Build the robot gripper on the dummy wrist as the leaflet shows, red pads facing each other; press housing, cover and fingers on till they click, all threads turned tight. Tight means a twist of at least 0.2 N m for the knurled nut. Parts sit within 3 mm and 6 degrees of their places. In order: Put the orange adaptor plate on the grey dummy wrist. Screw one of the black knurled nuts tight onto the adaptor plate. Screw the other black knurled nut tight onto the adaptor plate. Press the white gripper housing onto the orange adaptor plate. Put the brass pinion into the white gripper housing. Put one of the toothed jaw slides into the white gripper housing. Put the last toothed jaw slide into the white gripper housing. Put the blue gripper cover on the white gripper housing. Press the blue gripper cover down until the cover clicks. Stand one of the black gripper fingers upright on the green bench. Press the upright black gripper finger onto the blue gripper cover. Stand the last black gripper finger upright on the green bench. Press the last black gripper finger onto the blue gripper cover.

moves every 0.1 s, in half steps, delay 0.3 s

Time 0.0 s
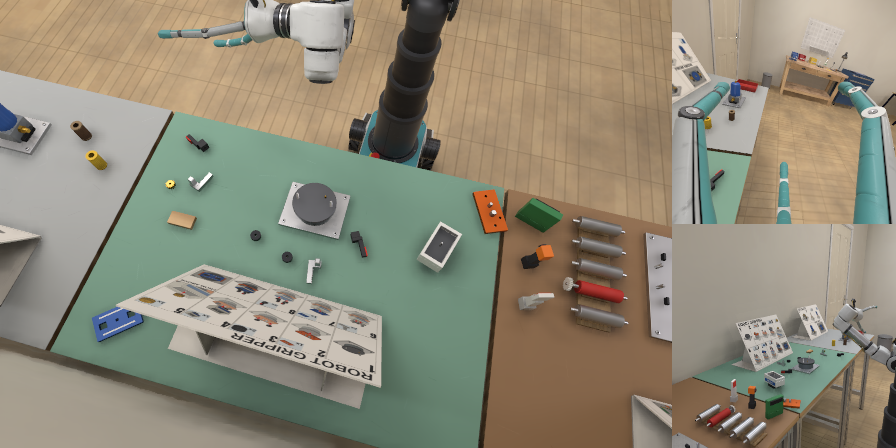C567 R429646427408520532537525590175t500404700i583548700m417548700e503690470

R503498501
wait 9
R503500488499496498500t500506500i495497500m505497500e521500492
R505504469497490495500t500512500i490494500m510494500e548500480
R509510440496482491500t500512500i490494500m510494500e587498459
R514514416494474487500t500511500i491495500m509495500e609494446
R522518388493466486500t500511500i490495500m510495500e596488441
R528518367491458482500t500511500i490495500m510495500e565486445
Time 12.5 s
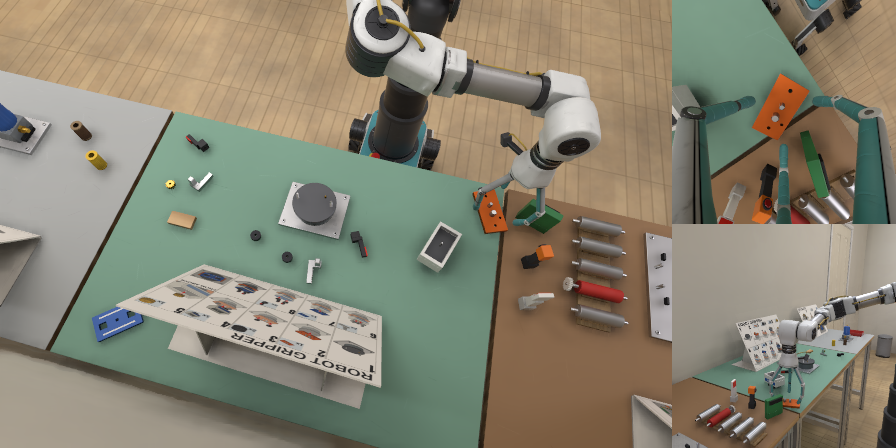C567 R602710350498600500599502513096t500445700i547527699m453527700e520625387

R503514501501498497500t500500499i502501500m498501500
R502512499t500499500
R502514499t500499500
R503514501
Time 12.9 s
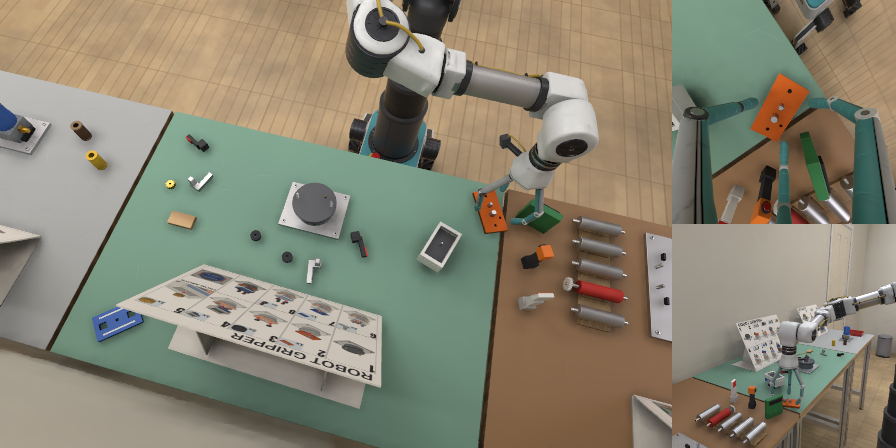C567 R602712350499600499599501513085t500450700i542524699m458524700e520626388

R504514503
R501512502
R501512502
R501514502
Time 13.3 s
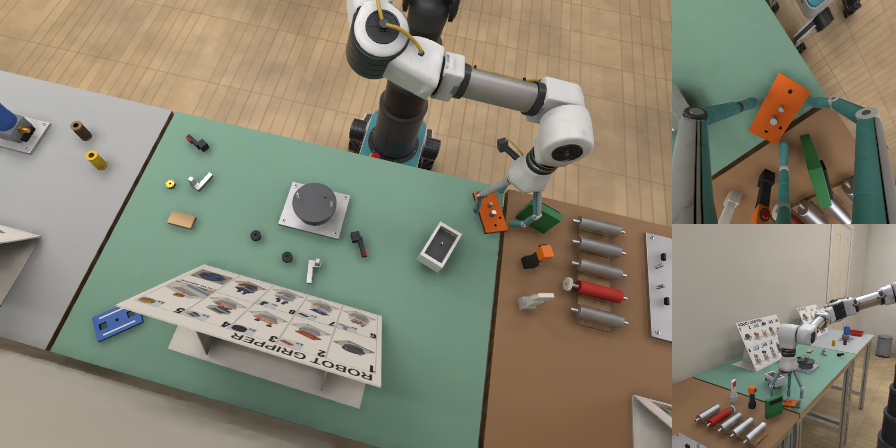C567 R602715350500600500599500514089t500449700i544525699m456525700e520627388

R501514502
R501514502
R501498502
hold
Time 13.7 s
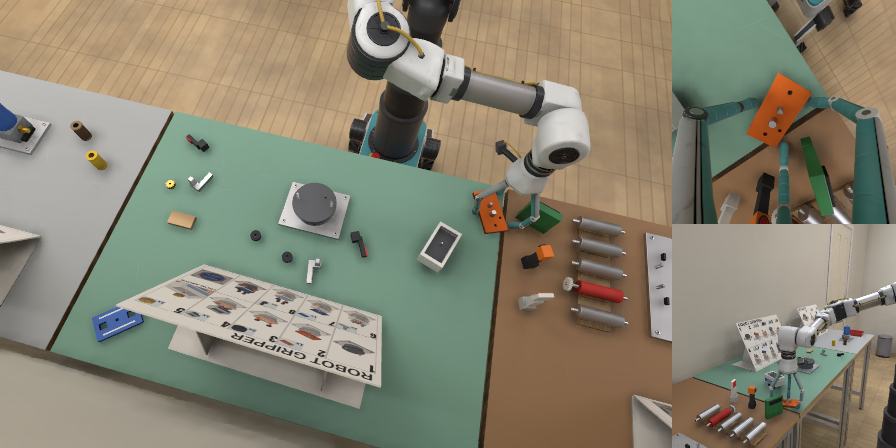C567 R603717350500600500599500514089t500449700i544525699m456525700e521629389

hold
hold
R501498502
hold
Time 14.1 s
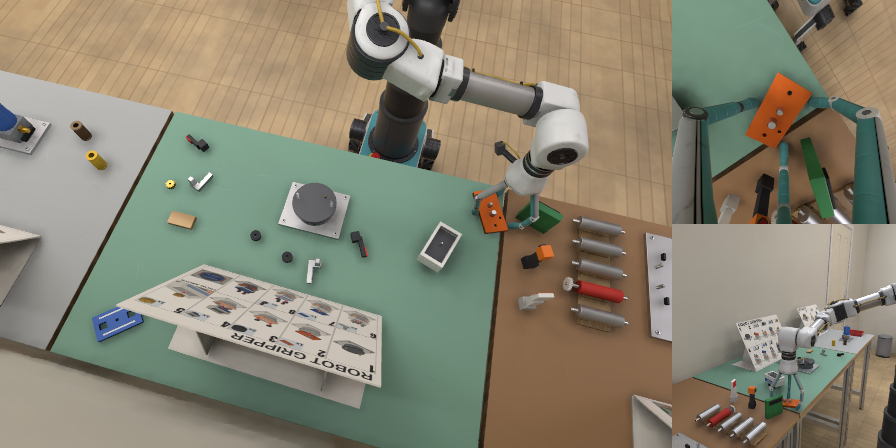C567 R603717350500600500599500514089t500449700i544525699m456525699e521629389

Rm500501500
R501500502
hold
R501502502
Rm499501500
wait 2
Rt500505500i495498500m504498500
hold
R501500502500500500500t500505500
Rt500505500i496497500m504497500
Rt500501500i496497500m504497500
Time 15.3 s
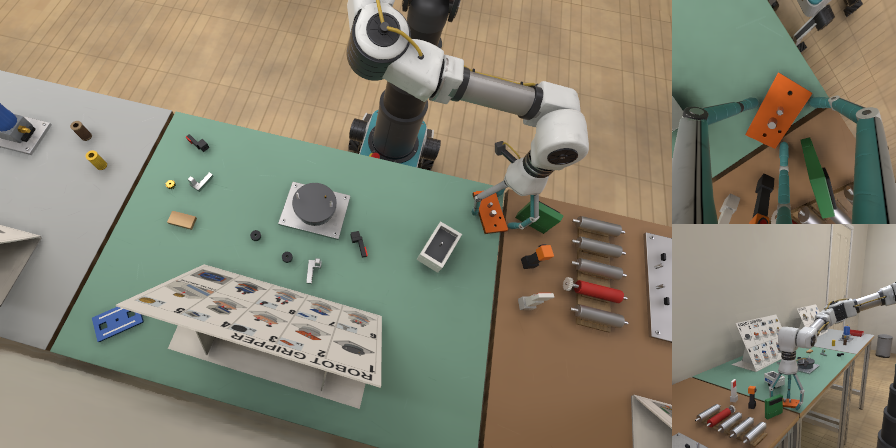C567 R603717350500600500599500514086t500452700i543525699m457525699e521629389

Rt500499500i496497500m504497500
Ri496498500m504498500
Ri496498500m504498500
Ri496498500m504498500
